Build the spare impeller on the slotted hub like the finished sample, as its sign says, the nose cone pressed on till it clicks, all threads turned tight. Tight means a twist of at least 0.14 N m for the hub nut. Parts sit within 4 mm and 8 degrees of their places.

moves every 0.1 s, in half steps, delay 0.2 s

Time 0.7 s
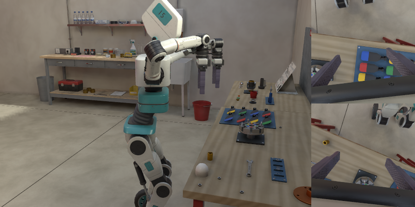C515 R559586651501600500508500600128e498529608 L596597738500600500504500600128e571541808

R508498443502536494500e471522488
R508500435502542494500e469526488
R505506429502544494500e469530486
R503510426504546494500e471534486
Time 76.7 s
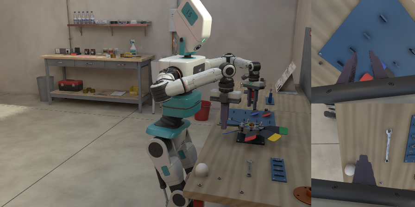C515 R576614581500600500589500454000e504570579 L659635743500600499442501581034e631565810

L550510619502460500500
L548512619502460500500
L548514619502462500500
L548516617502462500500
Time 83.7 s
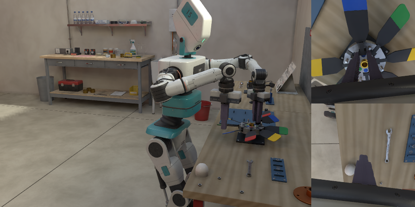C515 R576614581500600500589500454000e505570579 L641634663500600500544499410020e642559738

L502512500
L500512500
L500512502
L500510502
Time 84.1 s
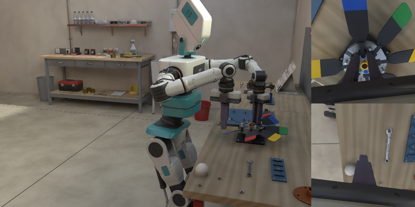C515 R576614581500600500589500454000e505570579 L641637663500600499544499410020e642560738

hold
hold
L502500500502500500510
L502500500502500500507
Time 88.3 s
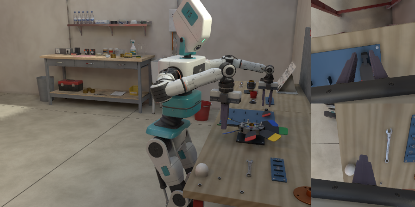C515 R576614581500600500589500454000e505570579 L701647791500600500595500468034e630569812

L502526500
L500514500
hold
hold
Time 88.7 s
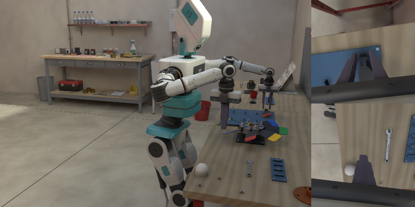C515 R576614581500600500589500454000e505570579 L701653791500600500595500468034e631571811

L500500500500500498466
hold
hold
hold
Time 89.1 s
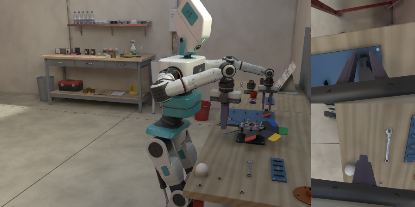C515 R576614581500600500589500454000e505570579 L701653791500600500595500468034e630571811

hold
hold
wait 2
L500468500
L500436498e494474504
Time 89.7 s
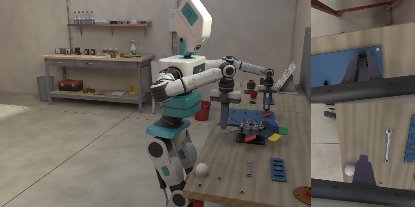C515 R576614581500600500589500454000e505570579 L701653791500600500595500468020e630571812

L493412486500508500500
L486406473500520502500
L472420448500538502500
L461444423500556502500
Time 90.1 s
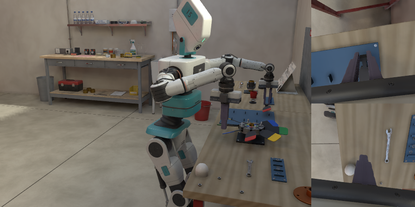C515 R576614581500600500589500454000e505570579 L700641789501600500594499466020e629566813

L454468409500566500500
L449486403498570502500
L447494401498570502500
L447498401500570502500
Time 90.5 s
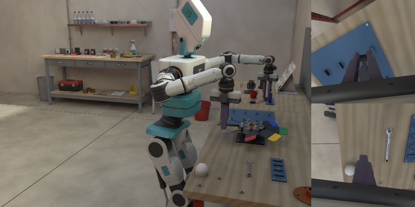C515 R576614581500600500589500454000e504570579 L693628774501600501574500433020e628563814

L449496401500572500500e518488475
L449496401498572502500e522482466
L449496401498572502500
L449496401498570502500
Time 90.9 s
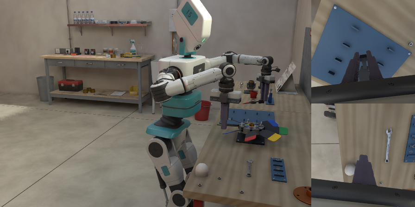C515 R576614581500600500589500454000e505570579 L681627753501600501528501404020e631562809

L449496401498570502500
L449496401498572500500
L449496401498572500500
L449496403500570500500
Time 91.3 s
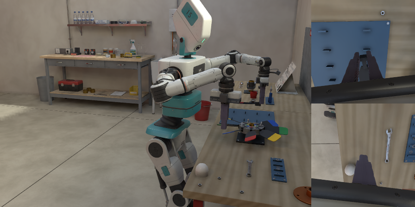C515 R576614581500600500589500454000e505570579 L669626731500600500474500404020e637559799

L449496401500570500500e523484424
L449496401500572502500
L449496401498572502500
L449496403498570500500
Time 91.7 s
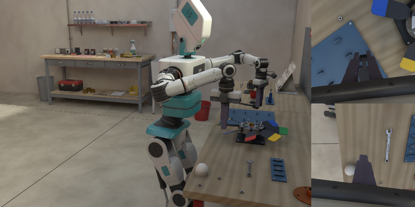C515 R576614581500600500589500454000e505570579 L658626709501600501427501432020e643557783

L449496403498570500500
L451496401500572500500
L451502401498572500500
L451512407498566500500
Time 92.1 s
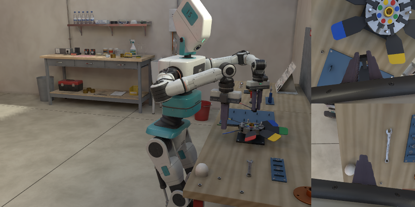C515 R576614581500600500589500454000e505570579 L646625688500600500402500480020e646556763

L465528434498548500500
L482540465498526500500
L493530488498510500500
hold
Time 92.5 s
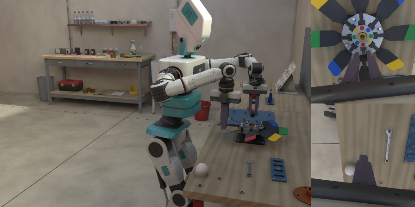C515 R576614580500600500589500454000e505570579 L636627669500600500404500527020e643559744

L500500500
hold
L502500500502500500500
L500508500
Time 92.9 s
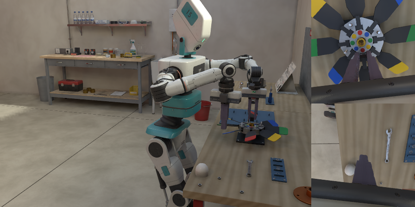C515 R576614581500600500589500454000e505570579 L636631667500600499405500531020e643561743

L500516498
L500514498
hold
hold
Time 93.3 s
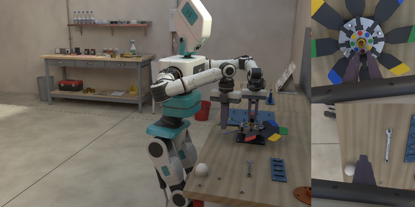C515 R576614581500600500589500454000e505570579 L636634667500600500405500532020e643562742

hold
L502502502
L500506502
L500510500
L500512500
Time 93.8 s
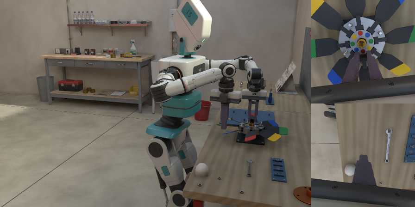C515 R576614581500600500589500454000e505570579 L636634667500600500405500532020e643562742

L500512500
L500512500
L500512500
L500510500
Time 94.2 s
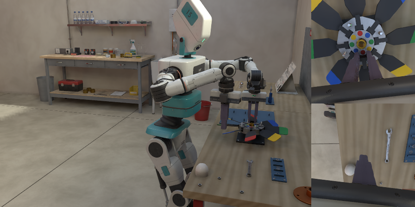C515 R576614581500600500589500454000e504570579 L636637667500600500405500532020e643563742

hold
hold
L500500502500500500510
L500500500500500500507
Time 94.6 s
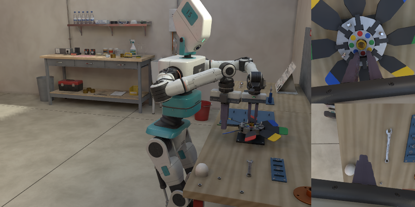C515 R576614581500600500589500454000e505570579 L636638667500600500405500532020e643564742

hold
hold
hold
hold
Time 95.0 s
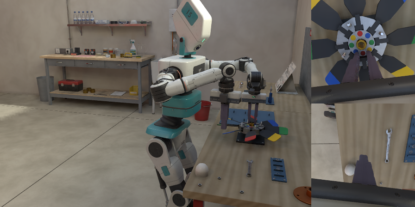C515 R576614581500600500589500454000e505570579 L636638667500600500405500532024e643564742

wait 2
L500468506
L503440516
L512442555e508462556
L521462601
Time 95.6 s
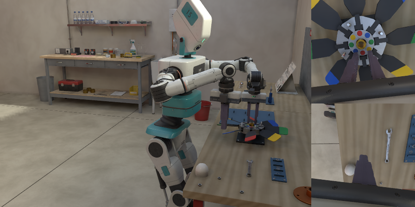C515 R576614581500600500589500454000e505570579 L636636668500600500405500532027e643563742

L525480625
L525490629
L525494627
L525496629
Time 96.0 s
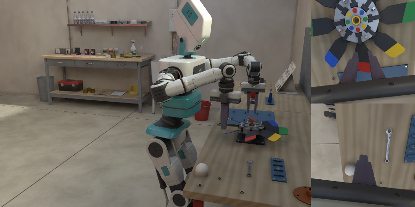C515 R576614581500600500589500454000e505570579 L640626686500600499405501532027e646558761

L525498629
L525496629e456508619
L523496629e446510614
L519496629e437516607
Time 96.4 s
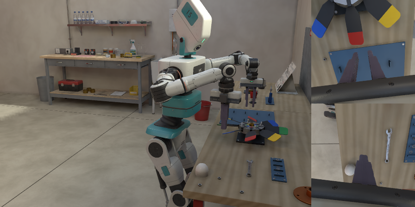C515 R576614581500600500589500454000e505570579 L646625714500600499405501532027e642560790

L513498629
L507498630
L499496630
L491496631
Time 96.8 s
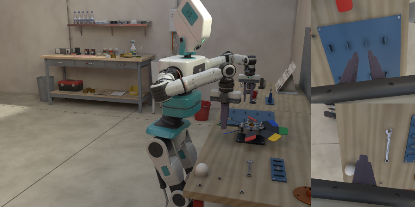C515 R576614581500600500589500454000e504570579 L650624742500600499405500532027e628563814

L483498629
L475500628
L467500625e391538544
L460500619
